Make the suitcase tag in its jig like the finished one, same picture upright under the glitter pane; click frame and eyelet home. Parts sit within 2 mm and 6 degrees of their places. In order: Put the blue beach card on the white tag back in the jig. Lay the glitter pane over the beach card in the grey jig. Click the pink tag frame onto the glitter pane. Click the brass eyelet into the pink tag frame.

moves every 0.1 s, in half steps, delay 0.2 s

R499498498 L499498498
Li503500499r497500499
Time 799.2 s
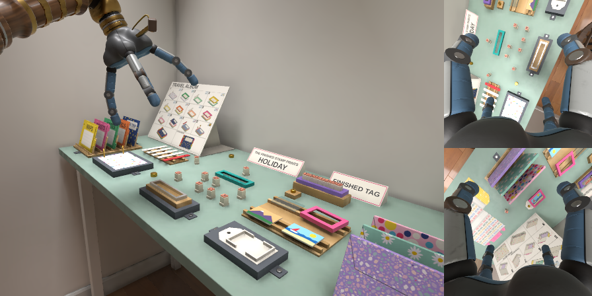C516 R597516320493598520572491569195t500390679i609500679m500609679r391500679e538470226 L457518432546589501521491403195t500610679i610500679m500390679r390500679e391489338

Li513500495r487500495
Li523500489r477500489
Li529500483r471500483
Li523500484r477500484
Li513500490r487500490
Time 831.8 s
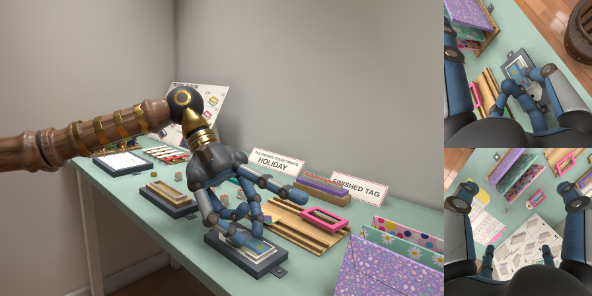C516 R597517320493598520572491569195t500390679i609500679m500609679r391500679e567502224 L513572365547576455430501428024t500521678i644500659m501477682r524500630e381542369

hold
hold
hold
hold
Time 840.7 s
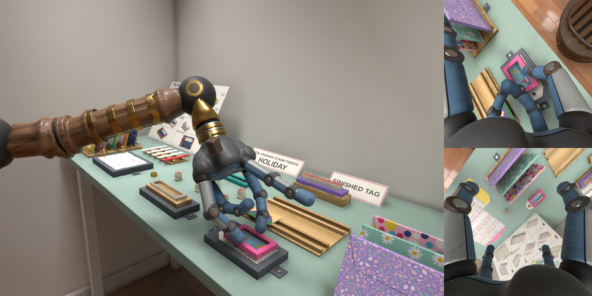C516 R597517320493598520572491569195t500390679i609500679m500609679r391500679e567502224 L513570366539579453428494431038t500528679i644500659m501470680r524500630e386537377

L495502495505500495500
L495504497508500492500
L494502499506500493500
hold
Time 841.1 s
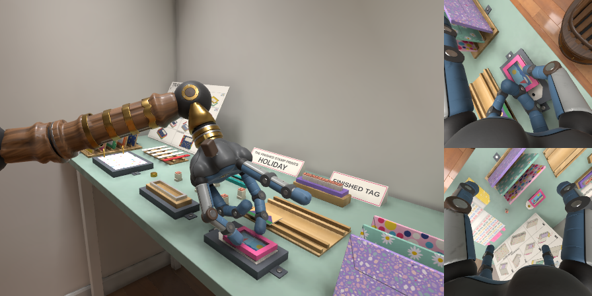C516 R597517320493598520572491569195t500390679i609500679m500609679r391500679e567502224 L513571365543578454428499431038t500528679i644500659m502470680r524500630e383539374

L498498500
hold
L498500500
L498504500
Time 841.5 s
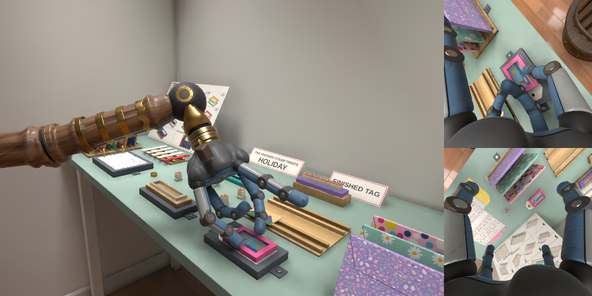C516 R597517320493598520572491569195t500390679i609500679m500609679r391500679e567502224 L513571365543578455428500431038t500528679i644500659m501470680r524500630e383539373

L498510500
L498516500
L498520500t500504500m496506498e501500502
L499524498t500505500m494506498
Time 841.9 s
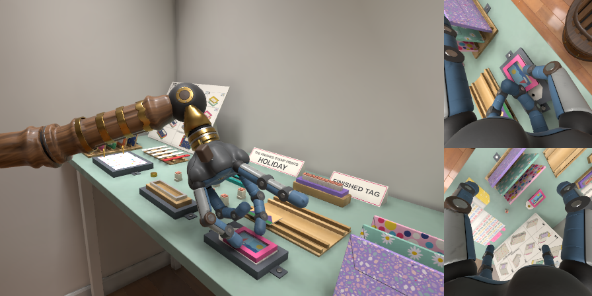C516 R596516320493598520572491569195t500390679i609500679m500609679r391500679e567502224 L513572365544578455428500430038t500528679i644500659m503470680r524500630e383539373

L499526498t500506501m494506499
L497528497t500503501m494505499
L497530497t500503502
L497522497
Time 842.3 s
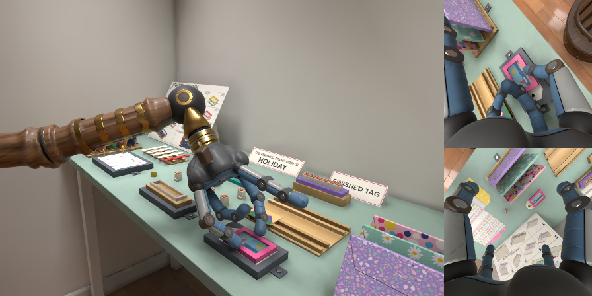C516 R597516320493598520572491569195t500390679i609500679m500609679r391500679e567502225 L513572365545577455429500430039t500530677i644500659m504471680r524500630e382539373

L497514497
L497504497
L497498497
L497498497
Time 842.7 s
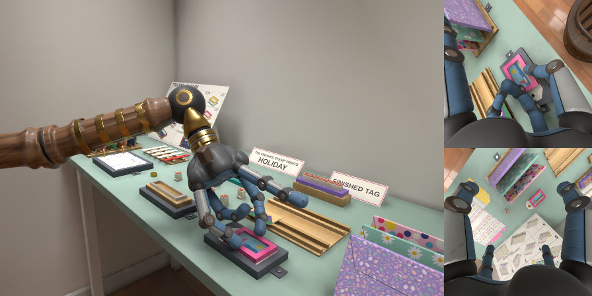C516 R597517320493598520572492569195t500390679i609500679m500609679r391500679e567502225 L513572366544578455428500430038t500530678i644500659m503471680r524500630e383539373

L495498497
Lt500501501
Lt500501501
Lt500503500m500497500
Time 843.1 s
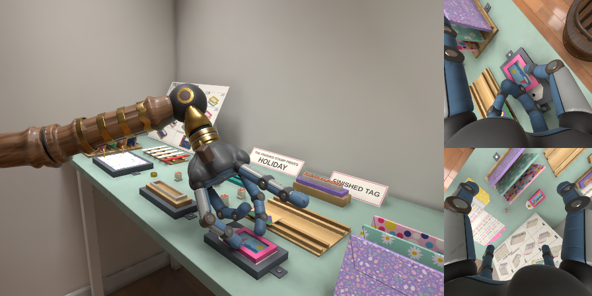C516 R597516320493598520572491569195t500390679i609500679m500609679r391500679e567502224 L513571365544578455428501431041t500532679i644500659m501471681r524500630e383539373

Lm500496500
hold
Lm499496500
Lm499497500
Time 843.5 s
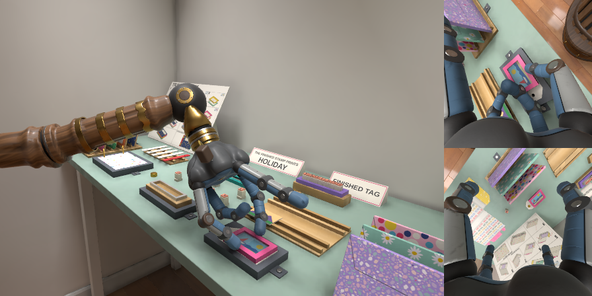C516 R597516320493598520572491569195t500390679i609500679m500609679r391500679e567502224 L513572365544578455428500431046t500534679i644500659m502468680r524500630e383539373

Lm499499500
Lm500501500
Lm500502500
hold
Lm500502500
Lm501503500
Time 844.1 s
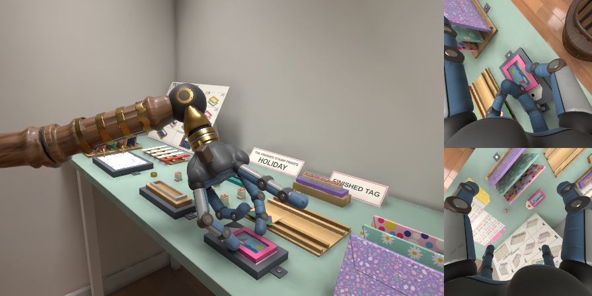C516 R597516320493598520572491569195t500390679i609500679m500609679r391500679e567502224 L513572365543578455428500431047t500535679i644500659m502468681r524500630e383539373

Lm501504500
Lm501504500
L498498500m500503500
L498492500m498502500
L501484502m497500499
L507472514m497497500
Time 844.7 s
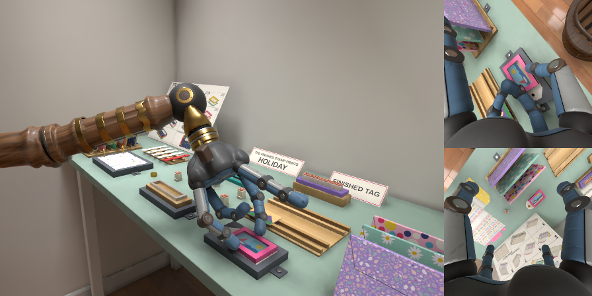C516 R597516320493598520572491569195t500390679i609500679m500609679r391500679e567502224 L513571365543578455428500431044t500535679i644500659m501471681r524500630e383539374

L513464526500498500500m499496500
L517468533499492506500m500496500
L520474536499486514500m501496500e534462549
L523478540497480520500
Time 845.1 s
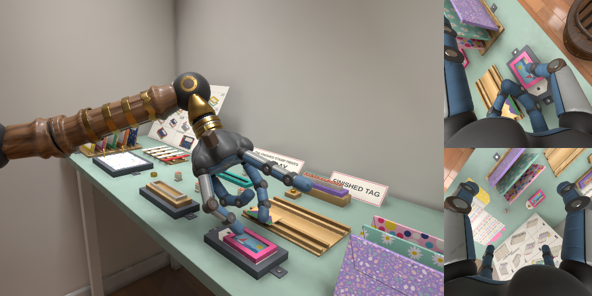C516 R597516320493598520572491569195t500390679i609500679m500609679r391500679e567502224 L516564371542579456431497428048t500535679i644500659m500467681r524500630e387535379

L525482543497474522500m500498499
L525486541499472522500
L523488540501472521500
L525488543501472521500m500500499
